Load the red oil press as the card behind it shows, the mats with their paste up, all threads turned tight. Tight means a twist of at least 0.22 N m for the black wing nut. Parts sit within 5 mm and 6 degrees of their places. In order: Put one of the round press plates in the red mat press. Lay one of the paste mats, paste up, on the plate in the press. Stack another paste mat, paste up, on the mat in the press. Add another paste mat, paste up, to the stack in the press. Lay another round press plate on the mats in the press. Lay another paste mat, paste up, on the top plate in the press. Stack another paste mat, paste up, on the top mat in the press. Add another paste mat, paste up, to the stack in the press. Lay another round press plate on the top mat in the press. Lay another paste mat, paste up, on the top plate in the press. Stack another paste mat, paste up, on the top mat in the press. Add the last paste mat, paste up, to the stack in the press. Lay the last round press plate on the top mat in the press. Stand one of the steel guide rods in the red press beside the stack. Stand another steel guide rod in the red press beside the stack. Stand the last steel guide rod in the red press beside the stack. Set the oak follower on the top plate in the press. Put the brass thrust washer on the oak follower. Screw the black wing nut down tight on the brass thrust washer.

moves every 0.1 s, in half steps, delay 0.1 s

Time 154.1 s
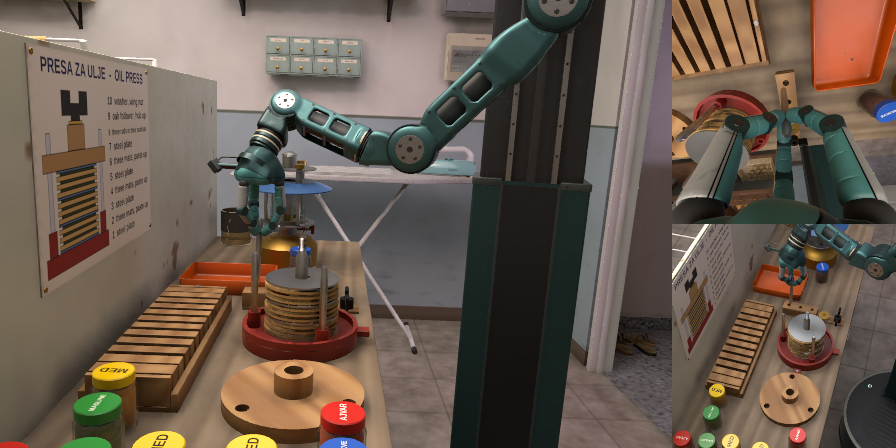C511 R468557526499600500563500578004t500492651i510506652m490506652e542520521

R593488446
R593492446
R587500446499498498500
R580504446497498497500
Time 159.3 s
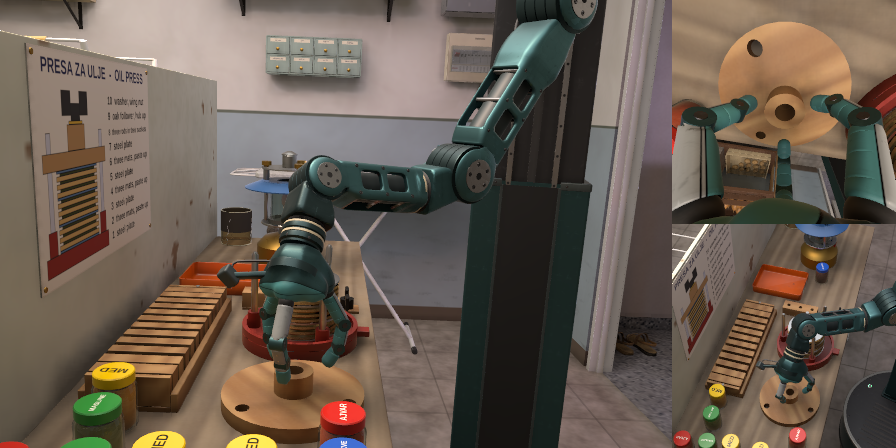C511 R490585432500600500529500596071t500456653i538522653m462522653e551523483

R498536501t500505500
R500524500t500506500i495497500m505497500
Rt500506500i495497500m505497500
Rt500506500i495497500
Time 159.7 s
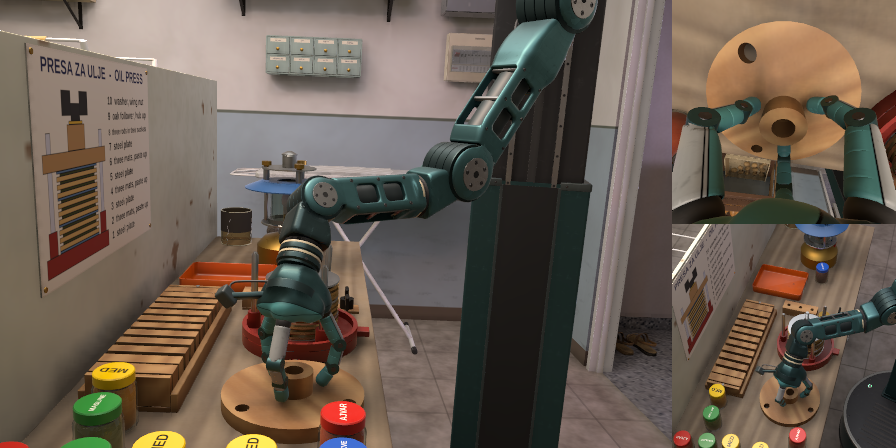C511 R489591432500600500529500596059t500462653i533519653m467519653e551523483

Rt500506500i495497500m505497500
Rt500506500i495497500m505497500
Rt500506500i499499500
Rt500502499i498499499m502499499
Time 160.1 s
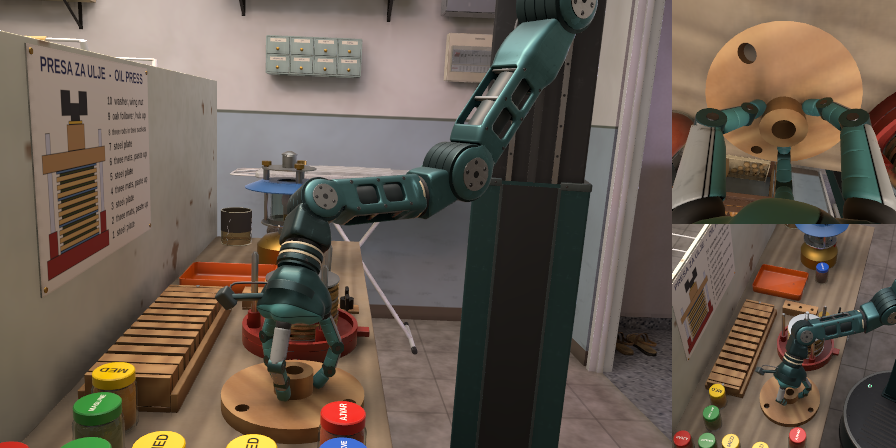C511 R489591432500600499529500596048t500469653i529517653m471517653e551523483

Rt500514494i482489492m517490492
Rt500526488i467481481m532482482
Rt500535481i459476471m540477472
R500494500t500533482i460477472m540477473
R500474500i461477473
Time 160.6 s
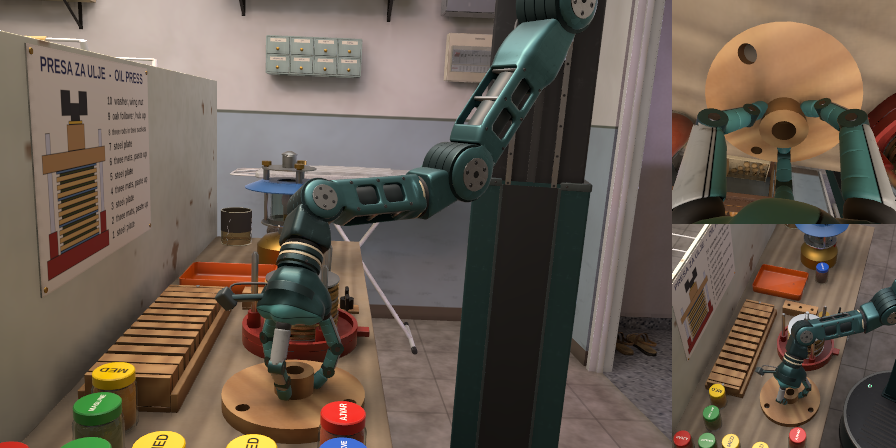C511 R489592432500600500529500596044t500471652i526515652m473516652e551523483

R498450501t500532483
R497422503501504502500
R496400508503512500500
R493388516504516499500
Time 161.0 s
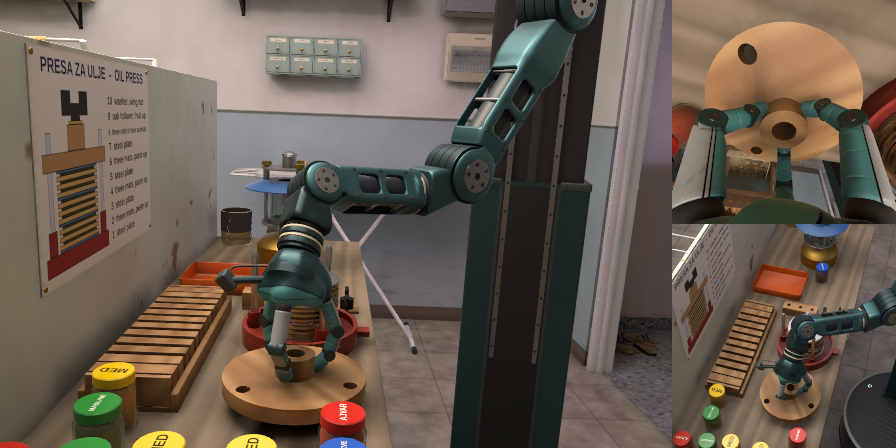C511 R489581433500600500531500595044t500471651i526515652m473516652e552524483

R488388530503518497500
R485392542503520500500
R487398554503522500500
R493408567504522499500
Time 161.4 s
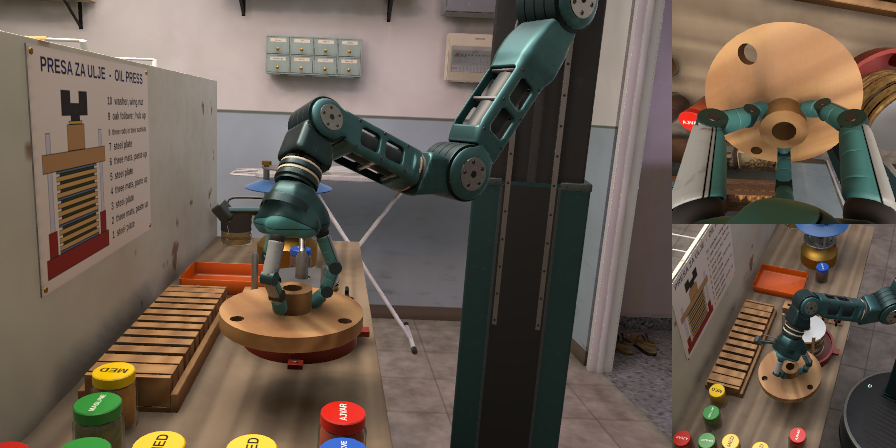C511 R487559440500600502543498590044t500471651i526515652m473516652e549522484

R497416579503524500500
R501428591503526500500
R505440599500528500500
R505456606500528500500
